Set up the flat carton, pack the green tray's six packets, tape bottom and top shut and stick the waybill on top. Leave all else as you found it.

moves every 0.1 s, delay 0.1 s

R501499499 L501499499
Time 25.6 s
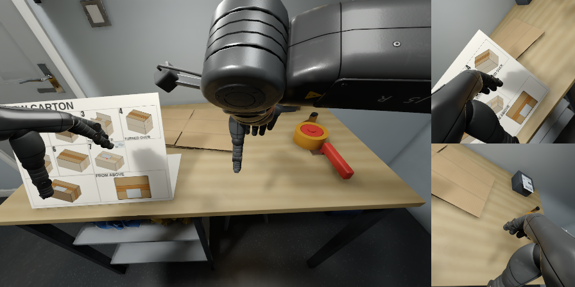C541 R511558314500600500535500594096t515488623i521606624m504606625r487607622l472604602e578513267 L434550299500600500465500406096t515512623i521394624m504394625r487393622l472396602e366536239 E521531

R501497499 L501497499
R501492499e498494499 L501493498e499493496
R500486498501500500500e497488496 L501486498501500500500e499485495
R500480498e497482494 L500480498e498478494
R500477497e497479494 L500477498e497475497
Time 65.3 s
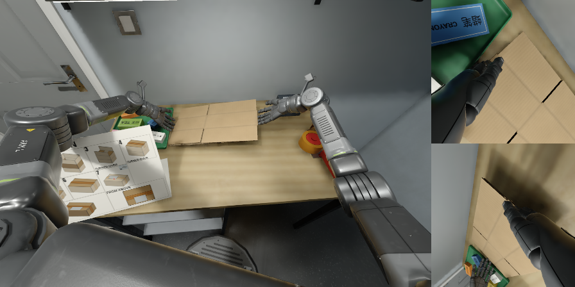C552 R541607390406507535520592535029t555604574i526641600m506655599r484647594l460623585e585593286 L455634399596528508529414458031t555396574i527356597m505344598r483353594l460377585e399568313 E514552

R469489501r496488513 Lm498511512r497508509
R471492500 L512500496r497510510
R476495500m495489512r495486515 Lm498513513r498510511
Rr495484516
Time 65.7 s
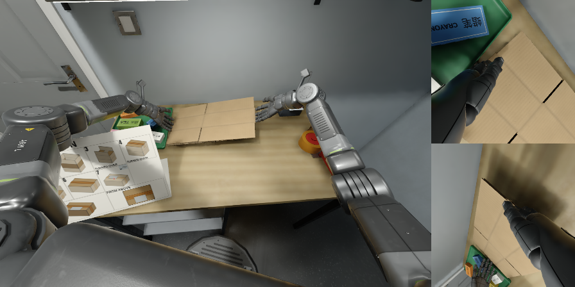C551 R537604391407509535522591535029t555604574i526641600m506656599r484649593l460623585e584592287 L454634399595530509531415458031t555396574i527356597m505343597r482351592l460377585e399567314 E514552

Rm493488513 Lm498513514r498510511
Rm493486514r495483517 Lm497512512r498511512
R486500498m497493506r498489509 Lm498512512r498511512
Ri499501498m502504496r502504497 Lm499508507r499507507
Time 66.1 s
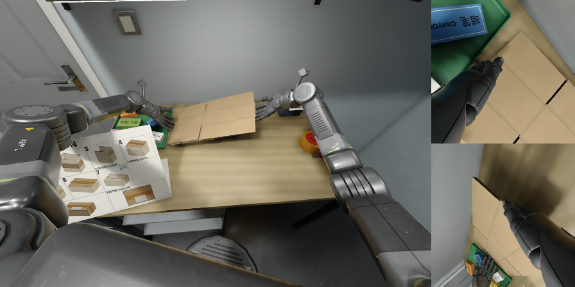C551 R533604391406506534519591536025t555604574i528643598m501645610r479635607l460623585e583592288 L456634399596528508529414458028t555396574i527356597m504350606r481359601l460377585e400568314 E514552

R499499497m504509492r503511490 Lm499507506
R494496498t499500501i499502496m504509492r503512489 Lm499506505r500502501
R488494499i499502496m502505495e496497503 Lm499505504r500501500
R482492500i499502495r501503497e494496505 Lm500504504r501500500
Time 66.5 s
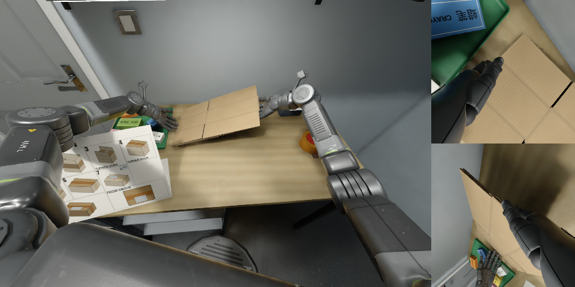C552 R532603391406502534515592536029t560603573i526642599m504653603r482643599l460623585e582592287 L457635398596526507527413459026t555396574i527356597m503354609r481362605l460377585e400569313 E514552

R480492500i500502495 Lm500503503r501501501
R483494500t494501503 Lm500502502r501500500
Rt487503504i501501499 Lm500501501
Rt485504505i501500502r500500499 Lm499500501r500499499
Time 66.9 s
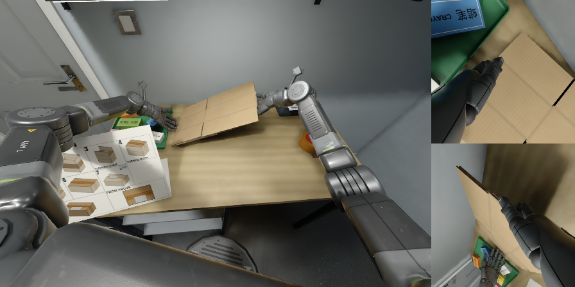C551 R528600392406502535516592537032t566601570i526644594m504653602r482645598l460623585e580591289 L456634398596526507527413459027t555396574i527356597m504351606r482360602l460377585e400568314 E514552

R493501498t483504506 Lm499500500r500499499
Rt482504506r500500499 Lm499500500r500499499
R490500498t484504505 Lm499501501r500499499
R484497499t485503505 Lm499500500r499499500
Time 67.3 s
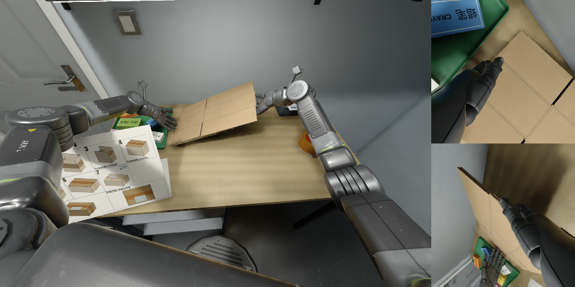C551 R527600392406502535516592537031t562602572i527644597m504653602r482645597l460623585e580591289 L457634399596526508527413459029t555396574i527356597m505348604r483357599l460377585e400568314 E514552

R478494499 Lr499499500
R475493500 Lm498501501r499499500
R476495500t484502506 Lr499499499
R481499499t483502507
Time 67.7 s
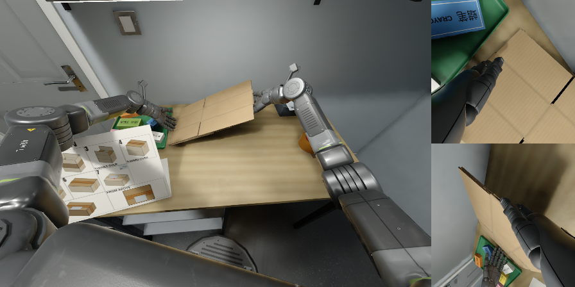C551 R524598393407503536517591537031t562603571i527644597m504653602r482645597l460623585e578590290 L456634399596527508528413459030t555396574i527356597m505345600r483353596l460377585e399568314 E514552

R486502498t481503507 Lr498502502
Rt478503508 Lm497505506
Rt477503508 Lr497502502
Rt476503508 Lm497506507r497502503
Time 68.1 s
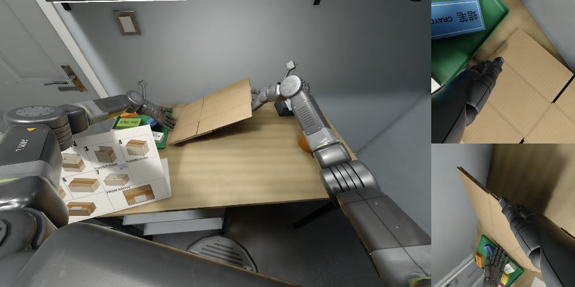C551 R522596393407503536517591537032t565602571i527644597m504653602r482645597l460623585e577590291 L456634399596528508528414458031t555396574i527356597m505344598r483352594l460377585e399568314 E514552

R492504497498495504500t474503508 L504502496499500495500r497504504
R495503495498492504500t474503508 L501502495499497495500m497507508r498505505
R498503495497491504500t474503507 L499502494499496495500r498505506
R499501495498492504500t476503506 L499502493498497494500m497508509
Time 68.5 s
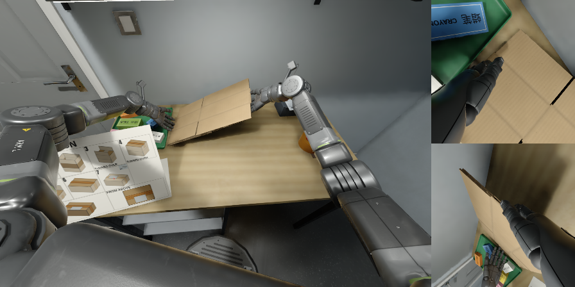C551 R523597393406503533516591538031t558603575i527644597m504653602r482645597l460623585e578590291 L455634399595528512530414459031t555396574i527356597m505345599r483353594l460377585e398567313 E514552

R497501495498494503500t476503504 L499502494m497508508r497505506
R496501495 L499503495498500495500m496508508
R495501496t484501503 L501503496m496507507r496504504
R495502497t485501503 L503503496r495504504
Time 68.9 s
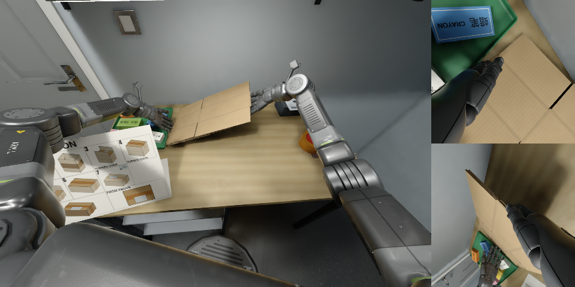C552 R525597392404503529514592537028t546605577i527644597m504653602r482645597l460623585e579588291 L452634398595526514530414460029t555396574i527356597m505348603r484356598l460377585e396567311 E514552

R494505497499497502500 L505503496
R493508497499497501500t490500503 L506503496m495504505r495503502
R492513497498497499500t493500502 L508503496m495504504r494502502
R490517498498498498500t493500502 L509503496m495503503
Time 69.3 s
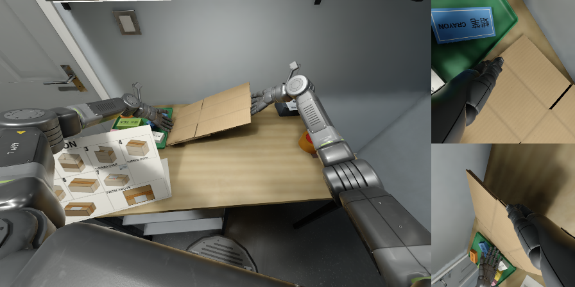C551 R525599392404505529516591538028t548605576i527644597m504653602r482645597l460623585e578589291 L452634398595526515530414459029t555396574i527356597m505348604r484356598l460377585e396567311 E514552

R491521498498498494500t493500502 L509503496m495504504r494503503
R493525498498497490500t490501502 Lm495503503r494502502
R495526497497497488500t490500503
R494526497497497487500t491500504 Lr494502502
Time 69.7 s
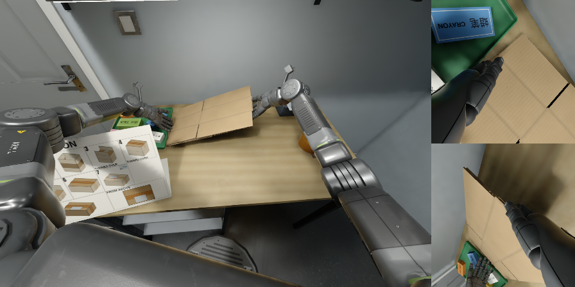C551 R526608392406519529530588536028t552606573i527644597m504653602r482645597l460623585e578588291 L452634399595527515531414459029t555396574i527356597m504347603r483355598l460377585e396567311 E514552

R495527497497497486500 Lm496503503
R495527497497497486500t490499505 Lr494503502
R495527497497497485500t492498506 Lm496503503
R494525497498497484500 Lm496503502
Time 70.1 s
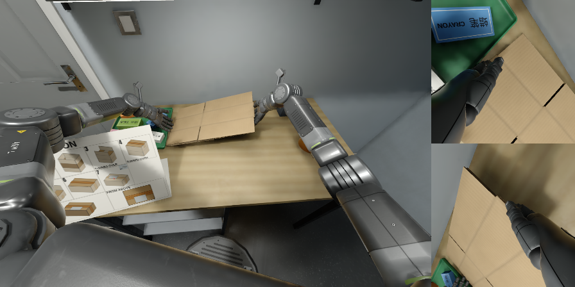C551 R527618392412537529546582534027t550607573i527644597m504653602r482645597l460623585e577588292 L452634399595527515531414459029t555396574i527356597m504347603r483355597l460377585e396567311 E514552

R494524498498497483500 Lr494504503
R494524498498498483500t496497507e487492507 Lr494504504
R494517498498498489500 Lm496504504
Rt499496508
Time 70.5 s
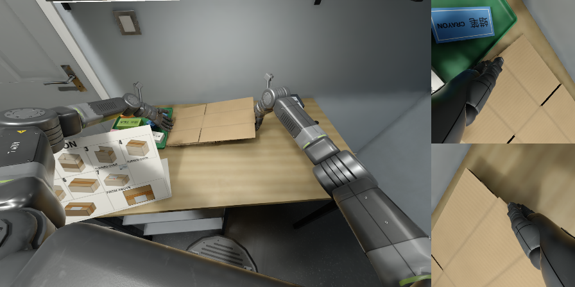C552 R529629391424559528565569532026t546607573i527644597m504653602r482645597l460623585e573585294 L453634399595527515531414459029t555396574i527356597m504348602r482356597l460377585e396567311 E514552

R492502498499497500500t501495508 Lm496504505r494504504
Rt502495508
Rt503495507 Lm497503503
R492499497500497503500t504494507 L508503495m497502502
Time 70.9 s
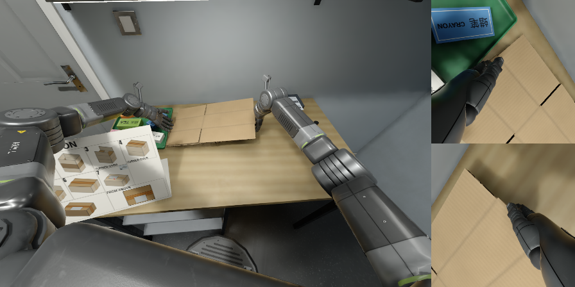C551 R530630392425560528566568531027t548606575i527644597m504653602r482645597l460623585e573585295 L452634399595527515531414459029t555396574i527356597m504348603r482356597l460377585e396567311 E514552

R495497496501498509500t504494507 L509503494498502495500
R499496495501498515500t505494507 L511503494498503495500
R502495495501499518500t507493507 L512503494m497502502
R504494495502499518500t506494506 L513504495497503495500r494504505
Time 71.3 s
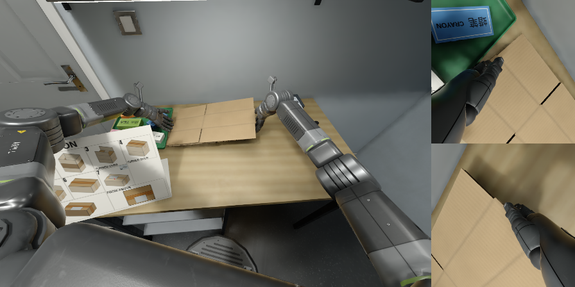C551 R531628391417548529556577532030t554604577i527644597m504653602r482645597l460623585e577589292 L453634398595527514531414459030t555396574i527356597m504347602r482355596l460377585e397567311 E514552

R505494495502499518500t505495504 L514504495m497502503
R508494495502499518500t504496503 L514504494497503495500
R511496496501500517500 L515504494498503494500r494504504
R514497497502500515500t501498502 L515504494498503494500m497502502
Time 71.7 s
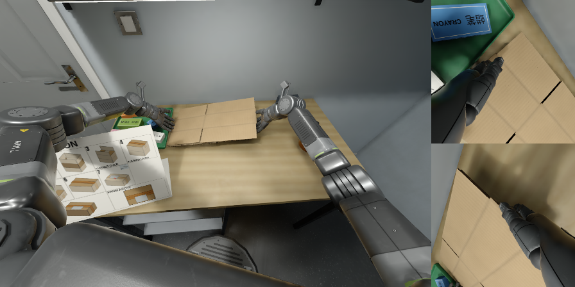C551 R534626389410530531539586533033t559600578i527644597m504653602r482645597l460623585e580592288 L455634398595528512530414459030t555396574i527356597m504346602r482354597l460377585e398567312 E514552

R517500498502499512500 L514504494m498503503
R520502498501499511500 L514504494r494504504
R521503498501499510500t499500501 L513504495m498502501
R522503498501500509500t499501500 L512504495m498501501r495503503
